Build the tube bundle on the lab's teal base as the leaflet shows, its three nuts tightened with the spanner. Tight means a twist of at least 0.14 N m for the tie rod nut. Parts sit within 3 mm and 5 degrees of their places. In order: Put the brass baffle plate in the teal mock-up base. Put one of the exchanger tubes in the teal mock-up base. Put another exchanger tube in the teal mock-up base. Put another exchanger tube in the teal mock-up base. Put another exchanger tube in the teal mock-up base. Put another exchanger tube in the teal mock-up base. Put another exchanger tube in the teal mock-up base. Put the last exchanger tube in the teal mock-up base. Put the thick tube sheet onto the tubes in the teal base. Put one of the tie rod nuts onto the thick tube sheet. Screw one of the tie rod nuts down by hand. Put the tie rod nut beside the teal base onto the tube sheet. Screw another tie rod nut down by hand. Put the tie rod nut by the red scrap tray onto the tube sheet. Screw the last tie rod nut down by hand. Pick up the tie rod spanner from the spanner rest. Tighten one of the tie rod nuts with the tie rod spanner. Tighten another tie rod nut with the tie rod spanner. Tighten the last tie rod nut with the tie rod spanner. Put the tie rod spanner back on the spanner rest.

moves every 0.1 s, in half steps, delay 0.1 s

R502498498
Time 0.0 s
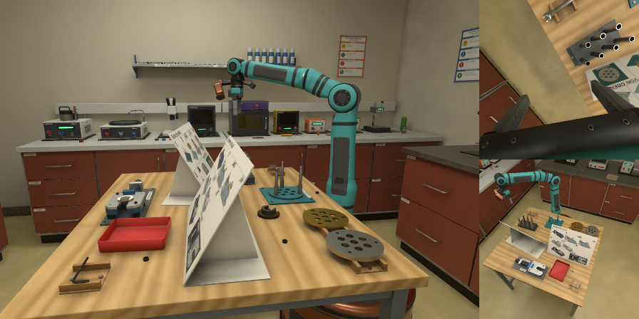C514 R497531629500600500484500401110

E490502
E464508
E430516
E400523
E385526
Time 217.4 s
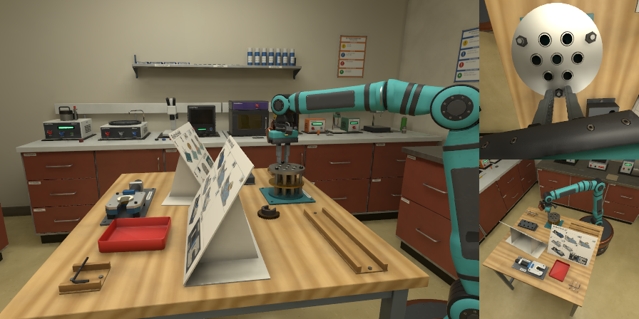C514 R544573537501600500414501449021

R503496500499342502500
R501496499499342501500
R503496498500342500500
R501498497500342500500
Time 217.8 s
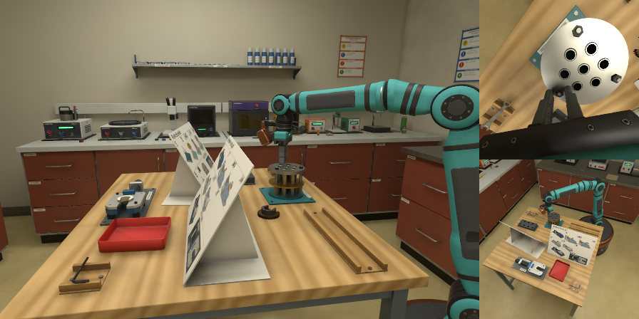C514 R544573537500600500479500402021

R502498498500342500500
R502498498500342500500
R503496499500342500500
R503496499500340500500
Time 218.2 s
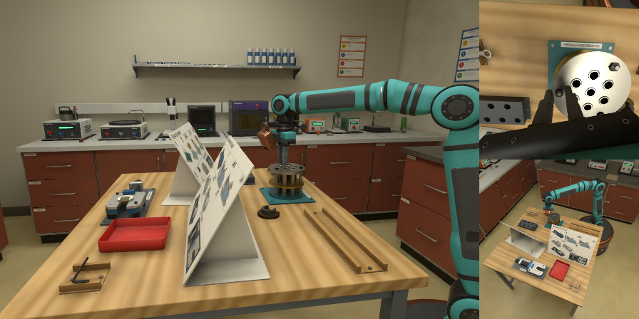C514 R544573537500600500550500413021

R503496500500340500500
R502498499500354500500
R502498499500398500500
R502498498500442498479
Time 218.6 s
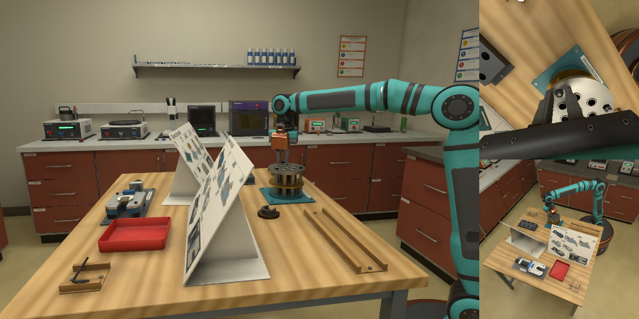C514 R544573537500600500597500478021

hold
hold
R502496498500498500500
R502496498500514500500
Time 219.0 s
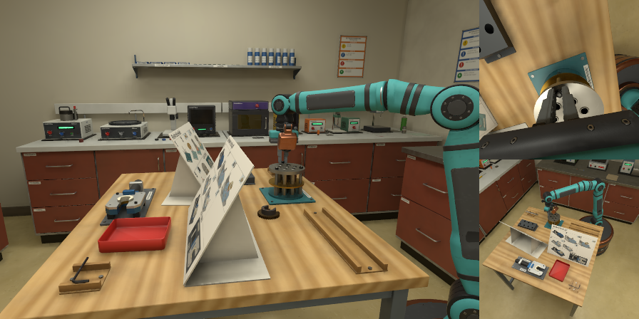C514 R544573537500600500600500503012

R502496498500556500500
R502496498500600500500
R502496498500634500500
R502496498500650502500
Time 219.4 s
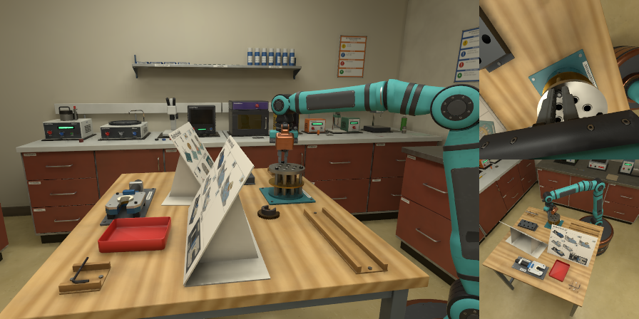C514 R544573537500600500596500474012

R501498497501654502500
R501498497501656502500
R501496499501658501500
R501496498502658501500
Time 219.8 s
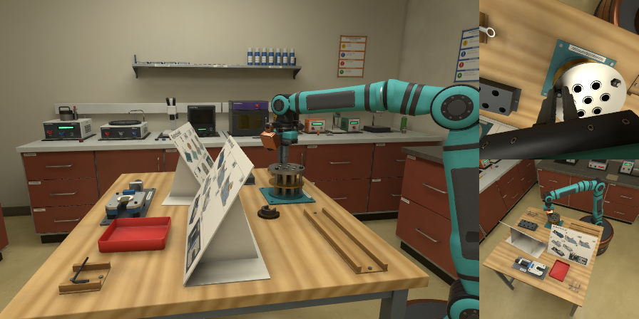C514 R544573537500600500548500412012

R501496498502658501500
R500496498500658500500
R500496500500658502500
R500496500500658502500
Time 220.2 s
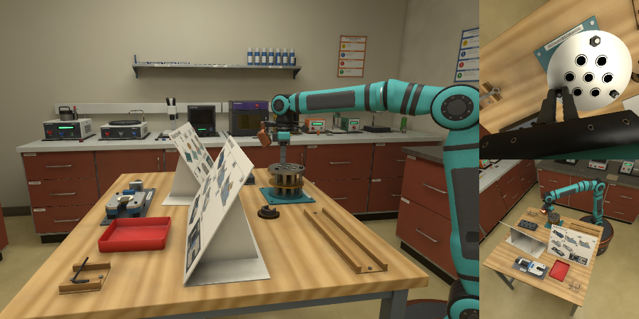C514 R544573537501600500467500405012

R500496500503658501500
R500496500503658500500
R500496500503658500500
R500498500502658501500
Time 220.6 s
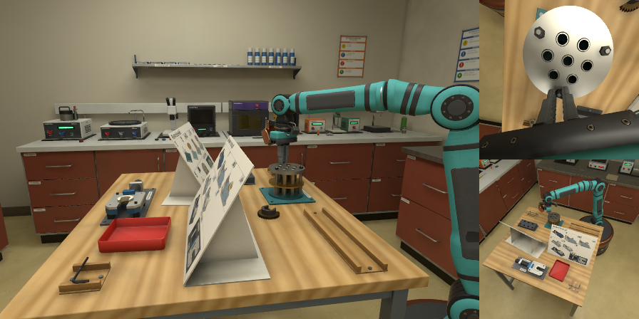C514 R544573537500600499413500451012

R500498500502658501500
R502498500502658500500
R502498500500660500500
R502498499500660500500
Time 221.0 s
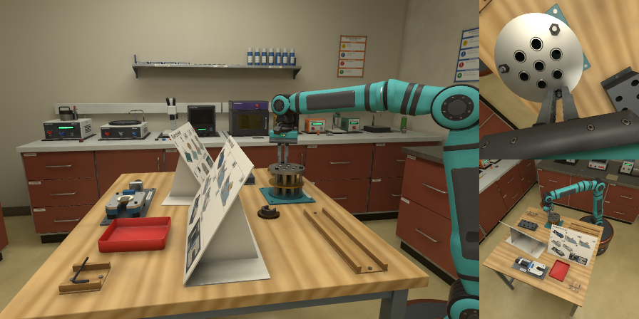C514 R544573537500600500405500531012

R502498499500658500500
R503498500500658500500
R503498500500658500500
R503496499500658500500
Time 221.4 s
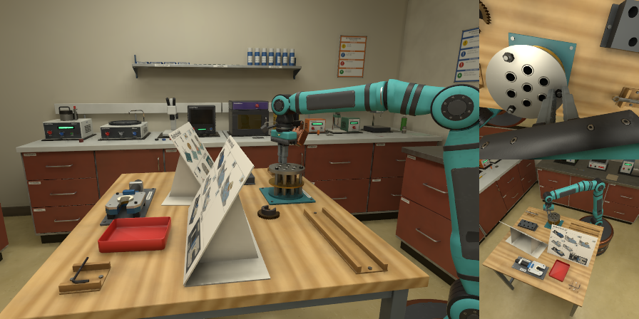C514 R544573537500600500459500591012

R502496498500650500500
R502496500500612500500
R502496500500568500500
hold
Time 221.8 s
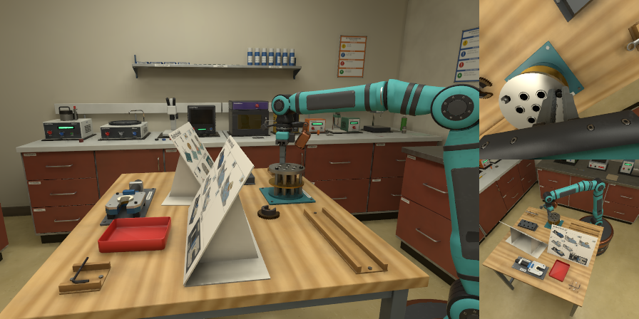C514 R544573537500600500535500594012

hold
hold
hold
R502496499500500500510
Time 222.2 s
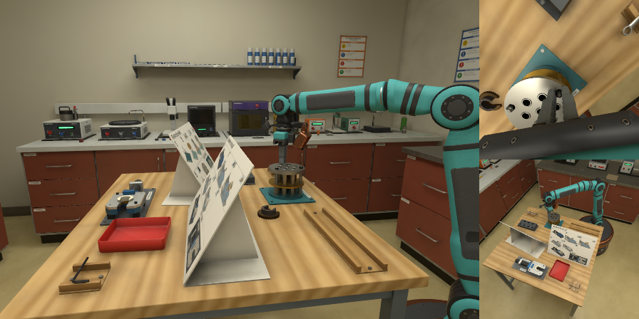C514 R544573537500600500548500588012

R502496499500500500509
R504498498500492500500
R504498498500454500500
R504498498500408500500
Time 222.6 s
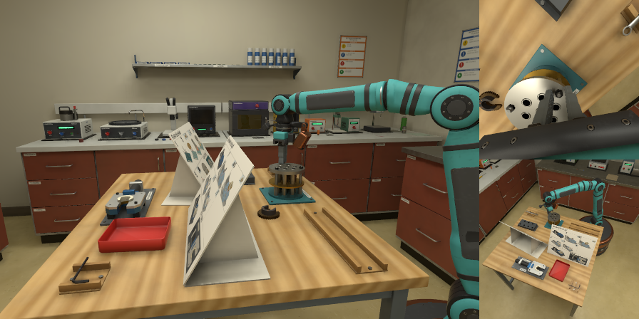C514 R544573537500600500547500588021

R501496497500372500500
R501496497500352500500
R502496498502346500500
R502498498502342500500
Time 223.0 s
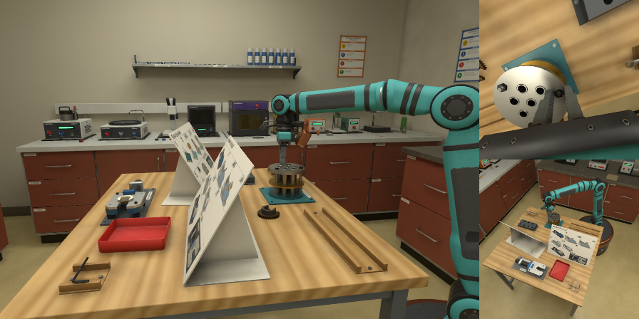C514 R544573537500600499485501599021

R502498499500342500500
R503498499500342500500
R503498500500342500500
R503496497500342500500
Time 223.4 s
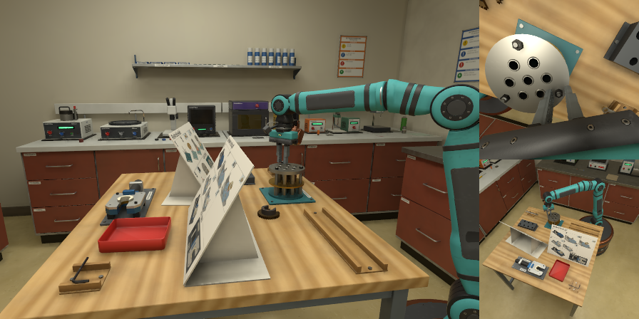C514 R544573537500600500423501564021

R503496496500342500500
R501496498500342500500
R502496498500342502500
R502498498500342502500
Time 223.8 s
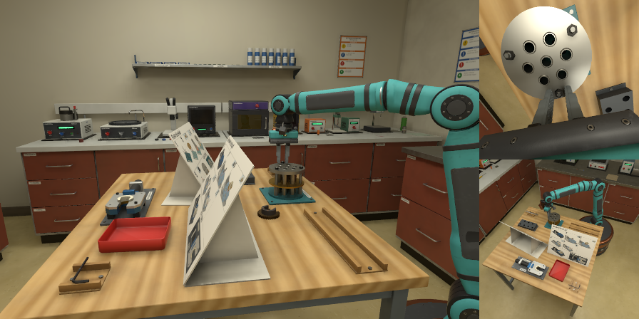C514 R544573537501600500401501486021

R503498499499342502500
R503498499500342500500
R503496500500342500500
R502496499500342500500
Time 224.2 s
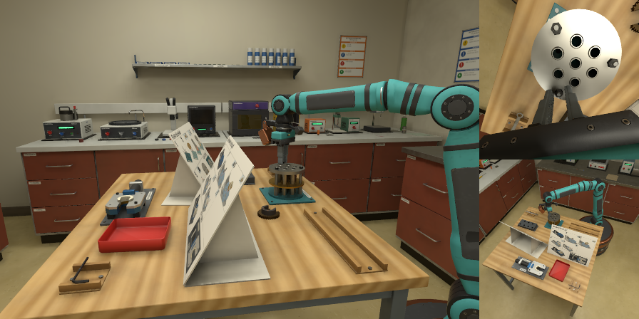C514 R544573537500600500443500418021

R504496498500340500500
R502496498500340500500
R502498498500342500500
R502498499500342500500
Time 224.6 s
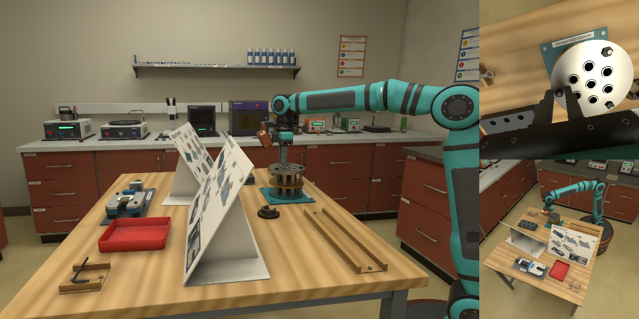C514 R544573537500600500533500406021

R503498499498342499500
R503496500498342499500
R502496499499344498500
R502496499500380500500
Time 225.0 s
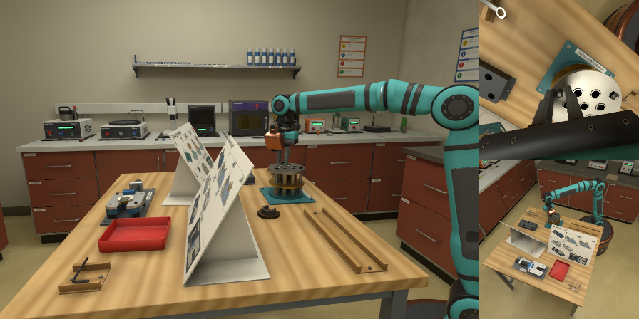C514 R544573537500600500587500451021

R501498497500424500479
hold
R502498498
hold
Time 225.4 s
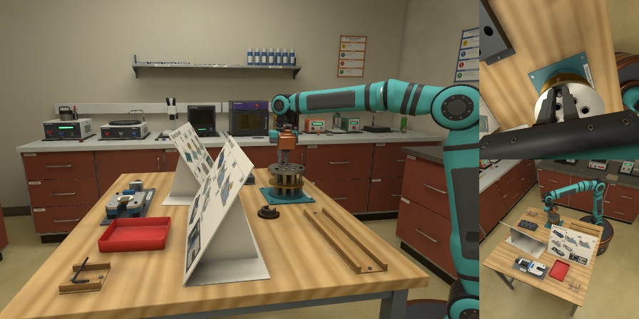C514 R544573537500600500600500501012

R502498498500502500500
R502498498500538500500
R502498498500582500500
R502498498500624500500
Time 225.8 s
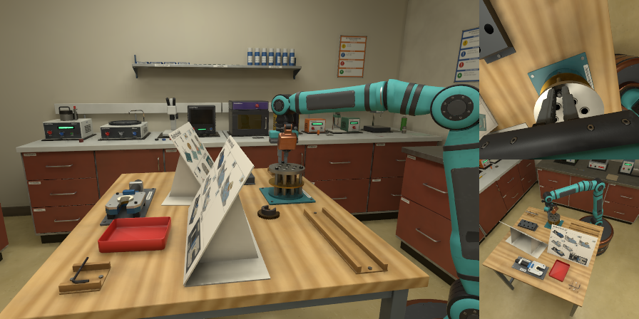C514 R544573537500600500600500500012

R502498498500644500500
R501498498501654502500
R501498497501656502500
R502498499501658502500
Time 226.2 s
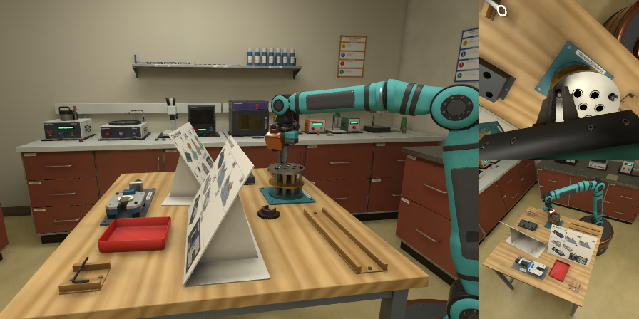C514 R544573537501600499578499437012

R501498498502658501500
R501498498502658501500
R501498498502658501500
R500498498502658500500
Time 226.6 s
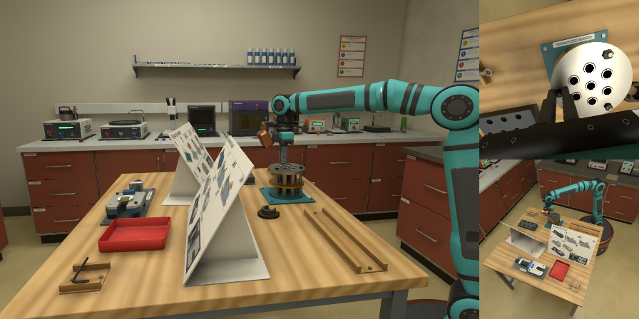C514 R544573537500600499506499400012

R500498500502658500500
R500498500502658499500
R500498500502658499500
R500498500503658500500
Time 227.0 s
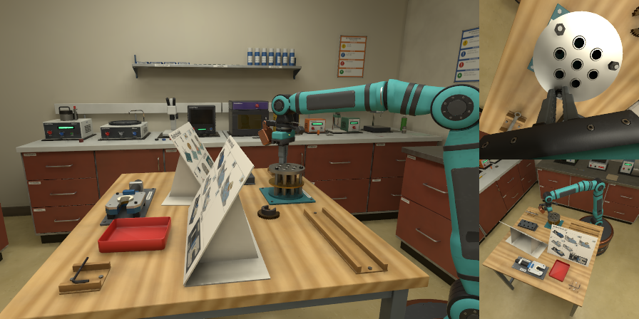C514 R544573537500600499430500428012

R500498500502658501500
R500498500502658501500
R502498500502658500500
R502498500502658500500
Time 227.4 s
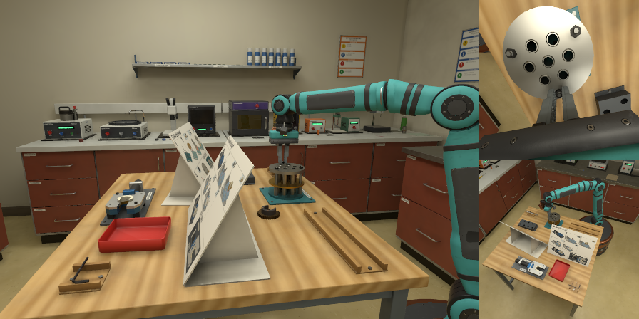C514 R544573537500600500400500503012

R502498500500658500500
R502498499500660500500
R503498500500660500500
R503498500500658500500
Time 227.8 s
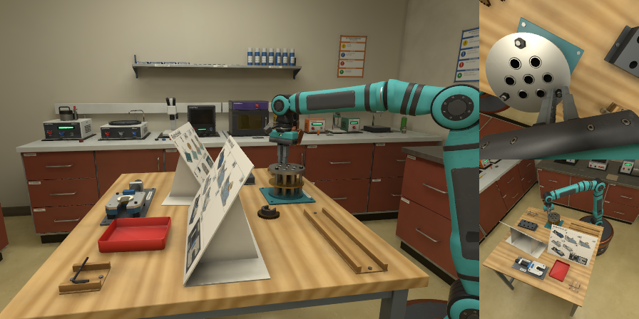C514 R544573537500600500435500576012

R503498499500658500500
R502498499500658500500
R502498498500630500500
R502498500500584500500
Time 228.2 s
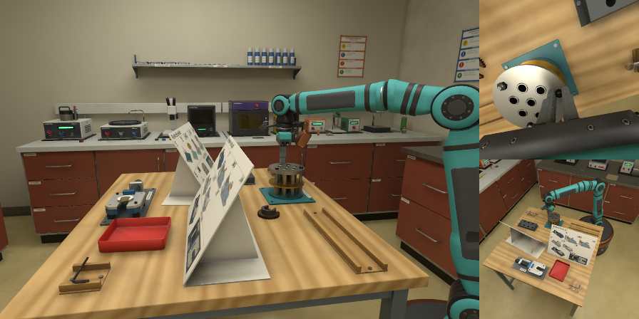C514 R544573537500600500522500597012

R502498499500542500500
hold
hold
hold
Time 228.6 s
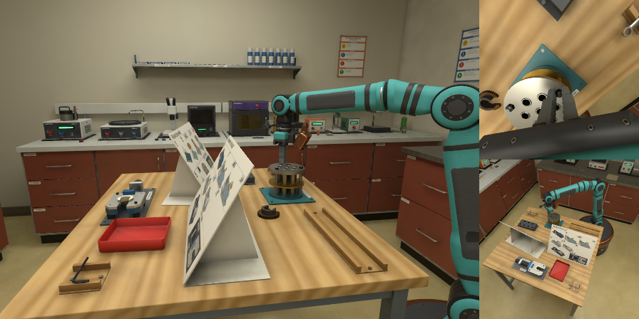C514 R544573537500600500547500588012

hold
R502498499502500499510
R502498499502500499509
hold
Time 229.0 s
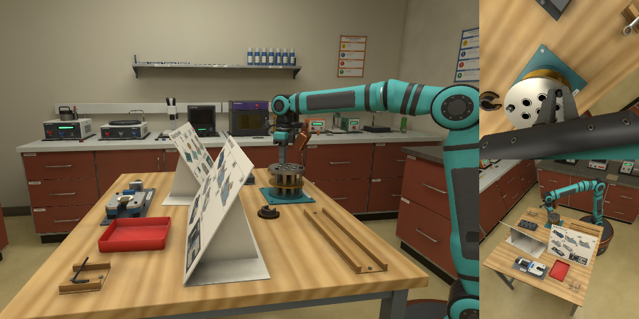C514 R544573537500600500547500588022

R504496498500470500500
R504496498500426500500
R504496498500382500500
R501496497500358500500
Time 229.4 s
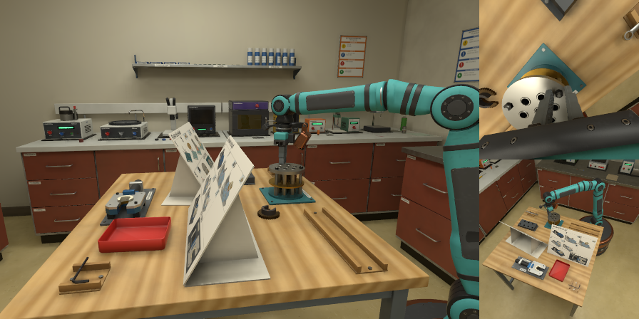C514 R544573537500600500537500593021

R502496498500346500500
R502498498500342500500
R502498498500340500500
R503498499500340500500
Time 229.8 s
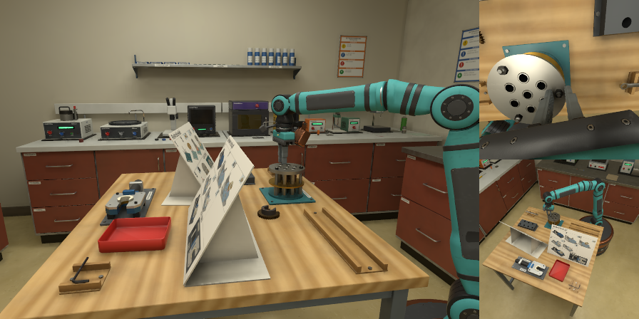C514 R544573537500600500453500588021

R504496498500340500500
R503496497500342500500
R503496498500342500500
R501496497500340500500
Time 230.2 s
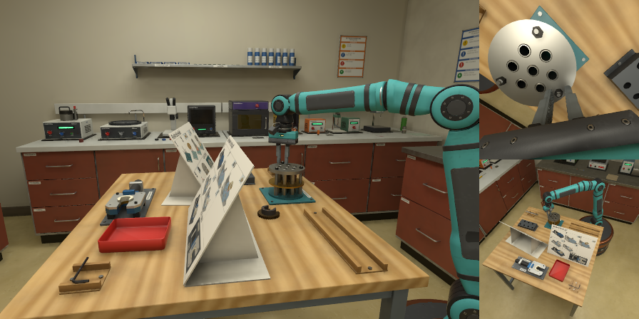C514 R544573537500600500406500534021

R502498498500340500500
R502498498500340502500
R502498499499340502500
R503496499499340502500
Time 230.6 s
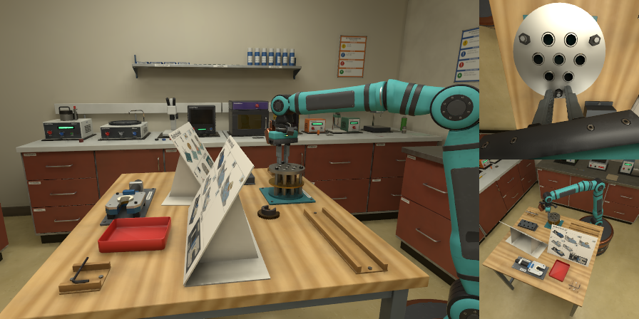C514 R544573537501600500412501453021

R503496500500340500500
R502496499500342500500
R502498499500342500500
R501498498500342500500
